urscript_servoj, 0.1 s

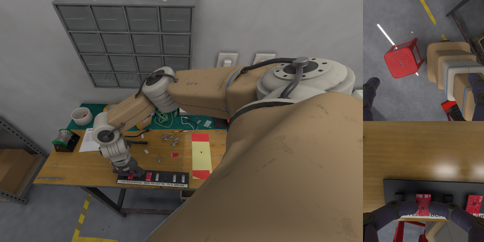R joints 66 12 -104 66 -63 -14 -68, 384 -163 15, 0 0 -100, -85 -52 0, 13, tips 0 -15 130, 0 14 130. L joints 134 46 -116 137 -73 24 -91, 279 285 339, 0 0 -100, 0 -100 0, 126, tips 0 75 146, 0 -74 147. Torso joints 575. Base. Head -55 50. Camera 62 -62 690, 37 -53 -77, -82 -57 0
servoj([1.1601, 0.2087, -1.8160, 1.1541, -1.0959, -0.2479, -1.1817]) # right
rq_move(229) # right
set_thumb([0.000, -0.015, 0.130]) # right
set_index([0.000, 0.014, 0.130]) # right
servoj([2.3415, 0.7988, -2.0317, 2.3995, -1.2665, 0.4270, -1.5966]) # left
rq_move(0) # left
set_thumb([0.000, 0.075, 0.146]) # left
set_index([0.000, -0.074, 0.147]) # left
set_torso([0.575])
set_base([0.000, 0.000, 0.0000])
set_head([-0.9599, 0.8732])

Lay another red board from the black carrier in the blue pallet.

servoj([1.1754, 0.2188, -1.8048, 1.1864, -1.1185, -0.2510, -1.1609]) # right
rq_move(255) # right
set_thumb([0.000, -0.013, 0.129]) # right
set_index([0.000, 0.011, 0.128]) # right
set_base([0.000, 0.000, -0.0001])
